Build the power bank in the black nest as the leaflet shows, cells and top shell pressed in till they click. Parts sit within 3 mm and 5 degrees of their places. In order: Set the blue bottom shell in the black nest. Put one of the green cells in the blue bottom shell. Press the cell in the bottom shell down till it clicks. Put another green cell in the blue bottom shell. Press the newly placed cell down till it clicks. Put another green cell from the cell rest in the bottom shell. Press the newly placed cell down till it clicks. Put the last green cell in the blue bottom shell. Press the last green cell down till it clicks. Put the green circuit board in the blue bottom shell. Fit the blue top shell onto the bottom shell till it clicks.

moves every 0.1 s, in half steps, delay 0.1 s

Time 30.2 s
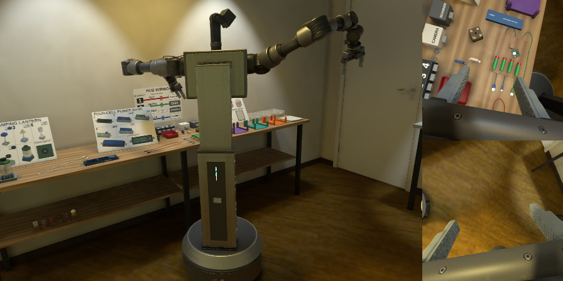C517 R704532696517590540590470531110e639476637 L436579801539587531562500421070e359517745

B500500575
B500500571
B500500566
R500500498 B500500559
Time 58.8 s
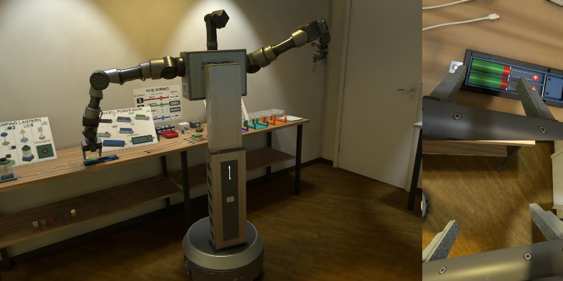C517 R684532768500590544572470562110e645477689 L311647679474588540585500553080e350526650

L541506527
R500500500 L530514521
L514522512
L505524503
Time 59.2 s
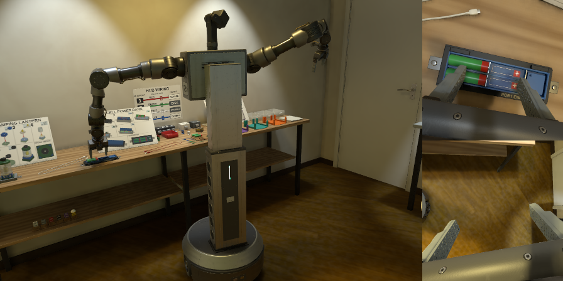C517 R685532768500590543572470562110e645477689 L318649684474588540584500553080e350527651

L502522500
L502524500
hold
hold
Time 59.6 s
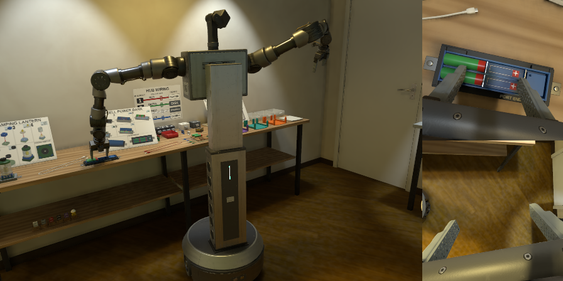C517 R686533768500590543572470562110e645477689 L318650685472587540584503553080e350528652

L504524497
R490492500
hold
L504512497
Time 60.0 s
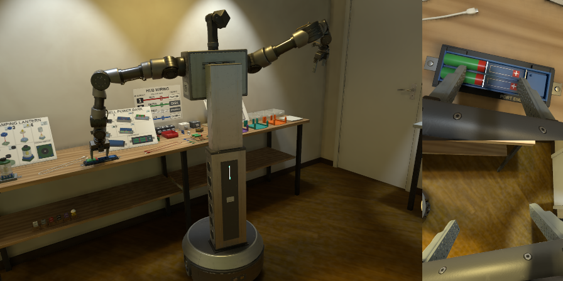C517 R686533768500590543572470562110e645477689 L318650684471587540584504553080e350528652

L504494497
L505466507
L514434520
R506502499 L534424541
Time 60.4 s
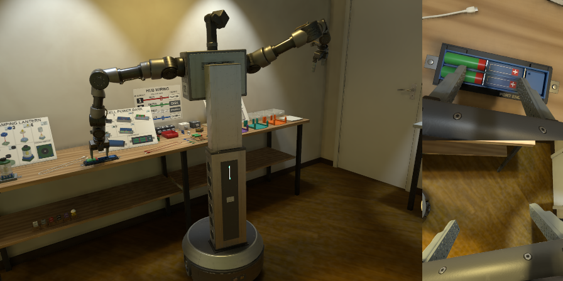C517 R683531768501590544572469562110e645477689 L319646685474588540585501553080e351521646

L554436563
L565458580
L566478584
R494498501 L569490587
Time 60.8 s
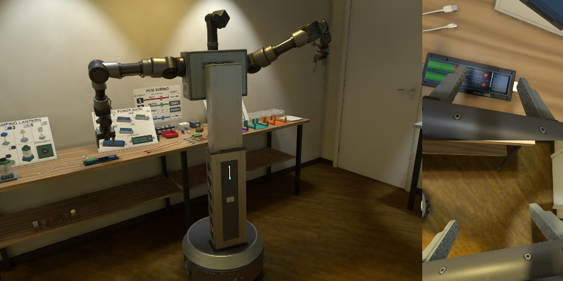C517 R685532768500590544572470562110e645476689 L330633698474588540584501554080e352517642

L568498585500502500500
L572498587
L574498586
L574500584
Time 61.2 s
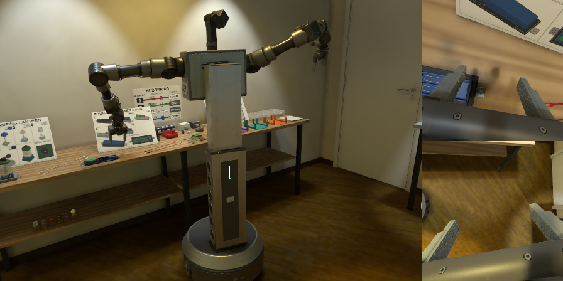C517 R684532768500590544572470562110e645476689 L345633716474588540585501553080e350523651

L574504584500502500500
L574504582
L575502580
L579502579
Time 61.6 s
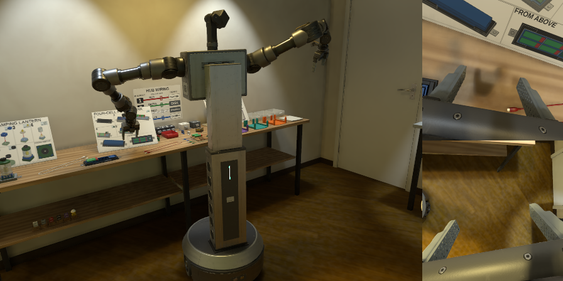C517 R684532768500590544572470562110e645477689 L360633734475588541585501552080e348532666

L581502579
L581500577502502500500
L584502572
L586502572e527536627
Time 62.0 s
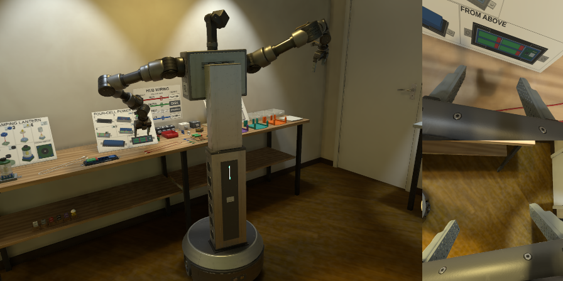C517 R685532768500590543572470562110e645477689 L377633750475587542586500551080e350542686

L588500570
L587500568
R500502502 L591502565
R502500500 L593500563
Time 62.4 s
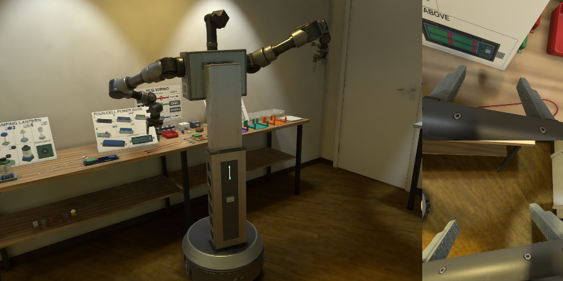C517 R684532768500590543572470562110e645477689 L395634765475587542586499551080e359549714

L594500558e585510635
R500500498 L596500558500502500500e596484637
L595500556e607466633
L597498554e614456624
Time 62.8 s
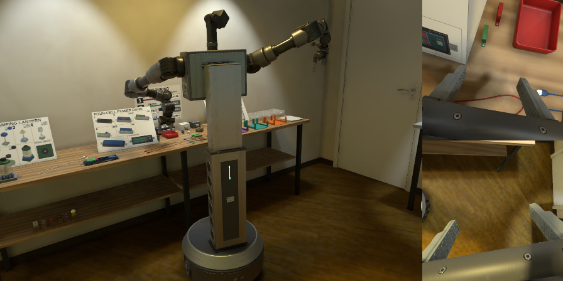C517 R684532768500590543572470562110e645477689 L415634777476587543587499550080e378547742

L599498551e623452610
L598498549e624460589
L598496545e623466571
R498498500 L599498543e613482553
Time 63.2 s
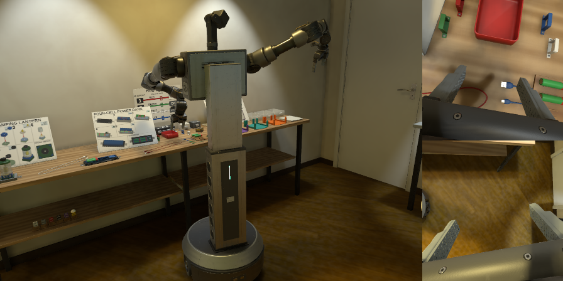C517 R685532768500590543572470562110e645477689 L436633789476587542586500550080e404539762

R498498498 L602498545500502500500e608496537
L599502543
L597506541
L583510534
